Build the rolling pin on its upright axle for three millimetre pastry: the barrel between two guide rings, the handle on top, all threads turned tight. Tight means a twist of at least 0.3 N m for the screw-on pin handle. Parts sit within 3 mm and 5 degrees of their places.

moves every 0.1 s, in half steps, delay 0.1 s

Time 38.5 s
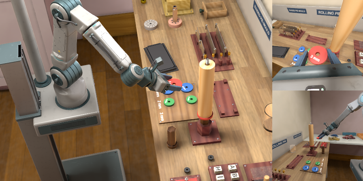C544 R521805580571560537546500411065e417724604

R512398470500510500500
R513398468500510500500
R518400467500512500500
R524406468501512498500
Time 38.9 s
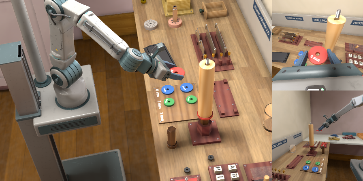C544 R523783574573560531539500408065e413723607

R537418470501514498500
R546430470500514500500
R550446475500514500500
R548460478501512498500
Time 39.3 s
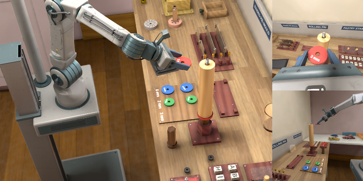C544 R531767568576560524530500405065e417724605

R537474486501510498500
R525484488498508499500
R512494495
hold
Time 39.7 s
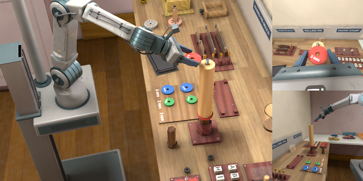C544 R538762565578560519524500403065e420725604

R500500500
hold
R502500501
R510500503
R523500508
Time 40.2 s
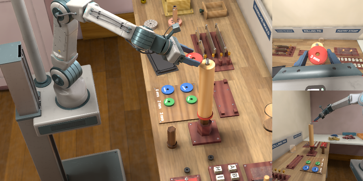C544 R539762565578560519524500403065e421725604

R542502511
R553502515
R551504514
R541506513
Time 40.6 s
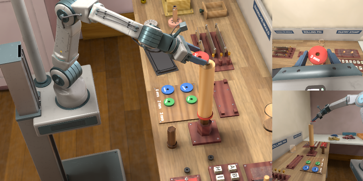C544 R547762567578560519524500403065e427727601

R524508506
R510512503
R500512500
R498510499
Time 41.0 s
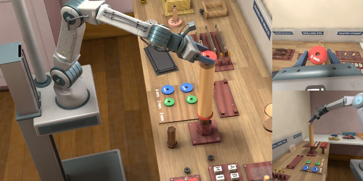C544 R552765568578560519524500403065e430728601

R498508499
R500508500
hold
R500500500
